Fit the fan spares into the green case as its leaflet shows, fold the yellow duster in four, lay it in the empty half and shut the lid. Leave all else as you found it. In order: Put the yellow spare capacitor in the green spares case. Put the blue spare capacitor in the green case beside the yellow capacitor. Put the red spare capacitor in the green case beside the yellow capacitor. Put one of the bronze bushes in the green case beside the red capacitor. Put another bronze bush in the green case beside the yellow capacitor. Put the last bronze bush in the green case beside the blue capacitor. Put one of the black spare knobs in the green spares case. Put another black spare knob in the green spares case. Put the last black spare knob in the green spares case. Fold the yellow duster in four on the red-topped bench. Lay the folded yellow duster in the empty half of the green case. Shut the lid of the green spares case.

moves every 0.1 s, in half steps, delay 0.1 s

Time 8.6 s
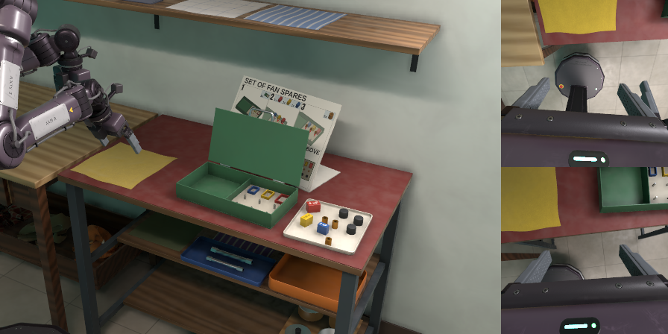C527 R413676609526590536586495449110e371625503 L376661641500600500582500443110e297639613

R467506470487508513500e452504511
R471506475489506512500e459504511
R476502482493506510500e469502510
R482500488496504507500e478500507
R487500491497502505500e487500505
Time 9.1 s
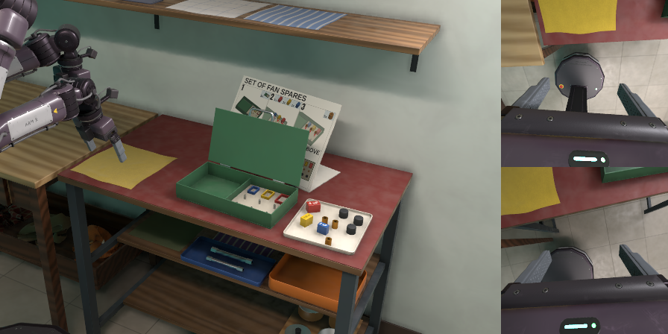C527 R406678603518595526583500444110e361625505 L376661641500600500582500443110e297639613

Re495502504
Re498502503
R497498501e498502503
Re499502502
hold
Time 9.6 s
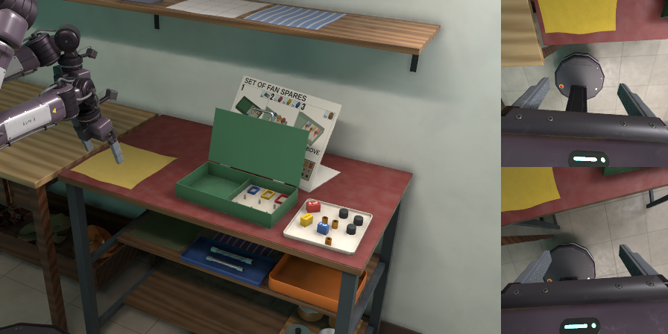C527 R405678602516596524582501443110e360625506 L376661641500600500582500443110e297639613

hold
L496510499506500494500
L493524500512502489500
L488538504517502482500
L485548504521502480500
